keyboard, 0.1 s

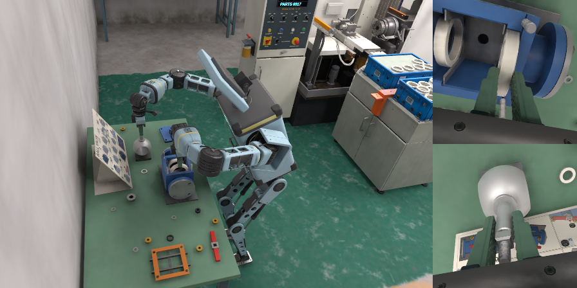R -336 1178 1519, 0 100 0, 27 0 -96, 20. L -98 1171 1270, -1 100 0, 27 0 -96, 16. Base. Camera 1357, 5 63 78, 100 -8 0

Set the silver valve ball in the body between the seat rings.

R> x20 L> f7 x16
